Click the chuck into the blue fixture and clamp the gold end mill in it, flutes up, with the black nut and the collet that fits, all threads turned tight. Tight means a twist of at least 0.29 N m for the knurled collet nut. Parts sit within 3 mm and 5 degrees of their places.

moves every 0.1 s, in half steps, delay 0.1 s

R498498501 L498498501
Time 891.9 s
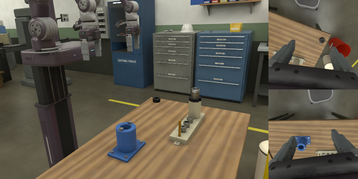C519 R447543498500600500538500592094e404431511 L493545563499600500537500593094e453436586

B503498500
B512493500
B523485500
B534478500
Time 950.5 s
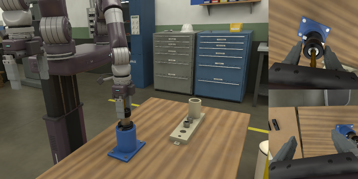C519 R418543401500600500538500592094e419432446 L484592444500600500505500600059e473479486

L501498502499392503500
L501498502500392500500
L499498503500392500500
L499500503500390500500
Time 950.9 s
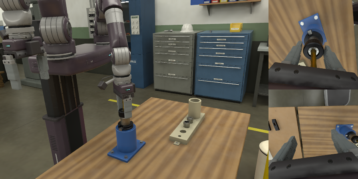C519 R418543401500600500538500592094e419432446 L484591444500600500431500572059e473479486

L499500503498390501500
L500498504498394501500
L499498503500414500500
L499498503500436500500
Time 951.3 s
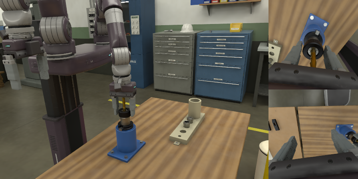C519 R418543401500600500538500592094e419432446 L484592444500600500400500509059e473479486

L501498502500466500500
hold
hold
L499498503500502500460
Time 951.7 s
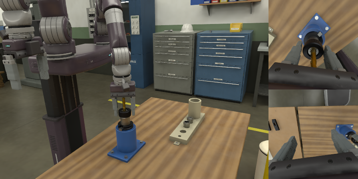C519 R418543401500600500538500592094e419432446 L484592444500600500400500499059e473479486

L499498503500502500460
L499498503498500501460
L499498503498500501490
L499498503500500500490
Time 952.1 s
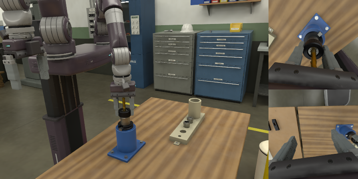C519 R418543401500600500538500592094e419432446 L484592444500600500400500500049e473479486

L499498503500500500490
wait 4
L499498503500522500500
L499498503500550500500
L499498503500578500500
